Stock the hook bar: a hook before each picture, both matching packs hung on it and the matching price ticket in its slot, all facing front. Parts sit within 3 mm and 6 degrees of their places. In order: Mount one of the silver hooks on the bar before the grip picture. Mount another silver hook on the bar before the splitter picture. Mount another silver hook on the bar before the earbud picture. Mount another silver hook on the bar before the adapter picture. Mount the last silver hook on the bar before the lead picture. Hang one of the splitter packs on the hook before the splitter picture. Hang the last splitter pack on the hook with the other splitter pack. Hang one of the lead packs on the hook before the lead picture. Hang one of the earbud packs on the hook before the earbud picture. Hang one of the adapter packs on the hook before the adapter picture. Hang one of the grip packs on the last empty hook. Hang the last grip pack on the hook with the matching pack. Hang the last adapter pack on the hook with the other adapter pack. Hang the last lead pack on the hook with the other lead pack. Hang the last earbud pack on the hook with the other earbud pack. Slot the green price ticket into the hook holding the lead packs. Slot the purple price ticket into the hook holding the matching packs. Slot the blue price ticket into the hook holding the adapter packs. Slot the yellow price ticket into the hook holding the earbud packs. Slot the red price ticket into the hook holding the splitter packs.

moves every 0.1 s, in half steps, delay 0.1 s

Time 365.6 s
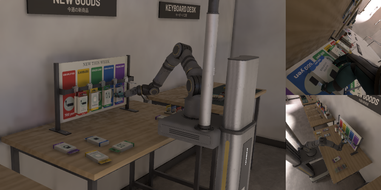C513 R467612760420518557442500418057t512504605i518573605m503574605e556540721

Rt501495500i500505500m500505500
Rt501496500
hold
hold
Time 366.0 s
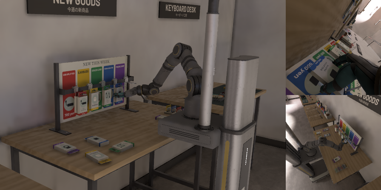C513 R467612760420518557442500418066t512500605i518579606m503579606e556540721

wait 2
R513500490
R529500478
R544502452
R545504428t500498500i500502500m500501500
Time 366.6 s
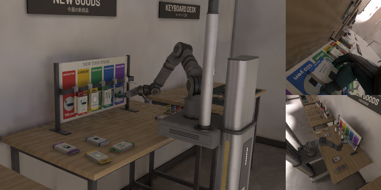C513 R470612757420518557442500419067t512500605i518579606m503579606e557539721

R522508393496500495500
R493512369492500486500
R463512352486500475500e478458451
R445512348482500466500e472458443
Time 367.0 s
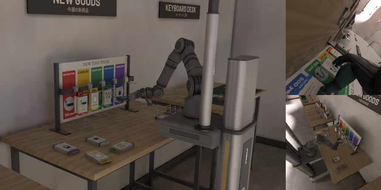C513 R473614739421523557442500419070t512498605i518581606m503580606e558533716

R435512351479500463500e462464441
R429512353478500461500
R424510354478500464500
R423510355478500464500
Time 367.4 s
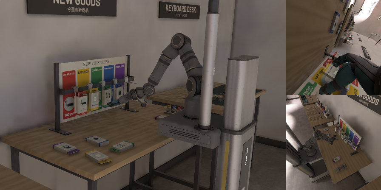C513 R462617714428545553442503419070t512498605i518581606m503580606e552527707

R421508357477502467500
R421508357477502467500
R421510357477502470500
R422512358477502470500
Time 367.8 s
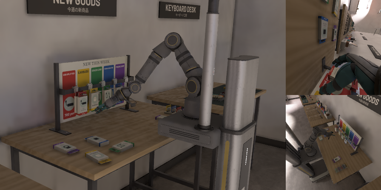C513 R449619690440565547442504419070t512498605i518581606m503580606e543526697

R422512358477502470500
R422512358477502470500
R424514357474504469500
R424518357474504469500
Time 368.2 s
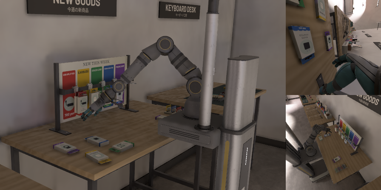C513 R436622666454580538441504419070t512498605i518581606m503580606e530530686

R425522359473504468500
R427526365470502467500
R434532377470502467500
R440536392471504472500
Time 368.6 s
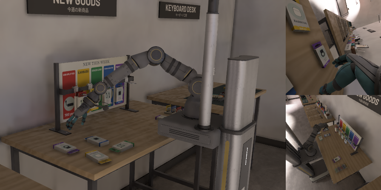C513 R423627641471593524440502420070t512498605i518581606m503580606e518542673

R453540415477502477500
R466540438483502485500
R479538463488502491500
R487536480
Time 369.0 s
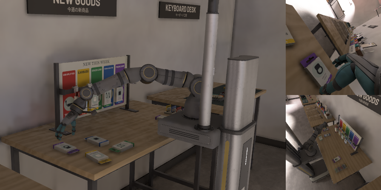C513 R416633627484598513439501421070t512498605i518581606m503580606e510563664

R494524492
hold
hold
hold
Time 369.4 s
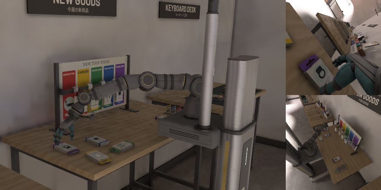C513 R415638624486598511439500421070t512498605i518581606m503580606e509572661

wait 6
R502496503
hold
hold
hold
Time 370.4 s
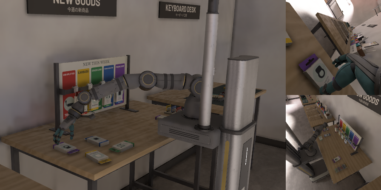C513 R415638625486598511438499421070t512498605i518581606m503580606e509571662

hold
R501508502
R502518503
R504534502
R502540503
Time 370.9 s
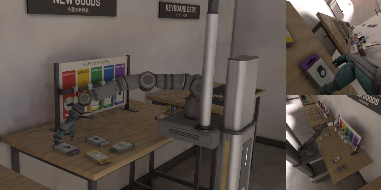C513 R415640625486598511439500421070t512498605i518581606m503580606e509572662

R501540502499500498500
R501530502
R501518502
R501508502
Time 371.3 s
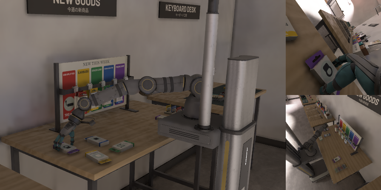C513 R415646625487599510439500421070t512498605i518581606m503580606e509578661

hold
Rt500502500i500498500m500498500
Rt500505500i500496500m500495500
Ri500496500
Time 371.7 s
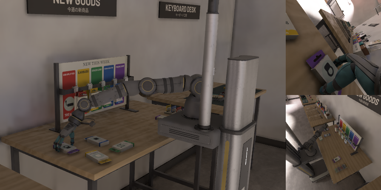C513 R415647625486599510439500421068t513499605i518579606m503579606e509579661

Rt500504500i500496500m500495500
Rt500504500i500496500m500495500
Rt500504500i500496500m500495500
Rt500504500i500496500m500495500
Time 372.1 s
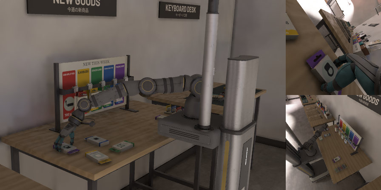C513 R415647625486599510439500421058t513504605i518575605m503573606e509579661

Rt500499500i500496500m500500499
Rt499500500i500501500
Rt500507500i500498500m500498500
Rt501514500i500494500m500495500
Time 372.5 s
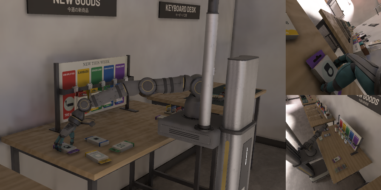C513 R415647625486599510439500421057t512503605i518573605m503573605e509579661

Rt501517499i500490499m500494499
R501496502t501515499m500494499
R501488502t501515499i500490499m500493499
R501476502
R501458502
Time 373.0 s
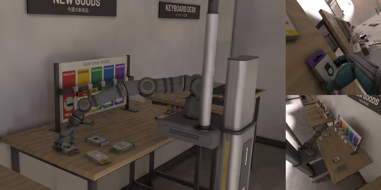C513 R415647625487599510439500421053t513506605i518571605m503572605e509579661

R501446502
R501446502
R501454502
R501470502
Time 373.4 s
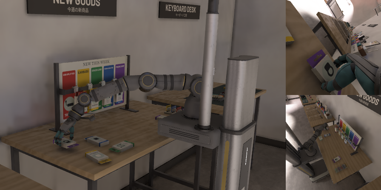C513 R415639625486599510438500421053t513506605i518571605m503571605e509572662

hold
hold
hold
hold
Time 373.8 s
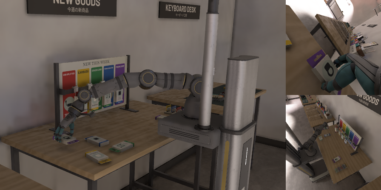C513 R415636625487599510439500421053t513506605i518571605m503571605e509570662

R506480505503498500500
R511458512509496498500
R527434529521490494500
R544422547533482490500
R558420564545474483500
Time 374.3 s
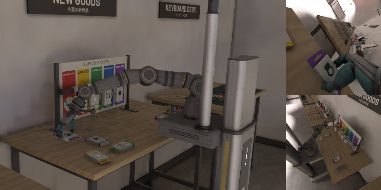C513 R417631626487598514440504420053t513506605i518571605m503571605e510564663

R565426576555468480500
R569434581559466478500
R571442584559464475500
R574448587558462474500
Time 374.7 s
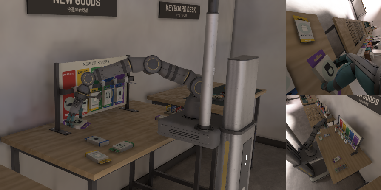C513 R427618638491591540456533416053t513506605i518571605m503571605e514550663

R576452593558460471500
R581456599558458471500
R583458605557458469500
R585462609554458469500e546442498
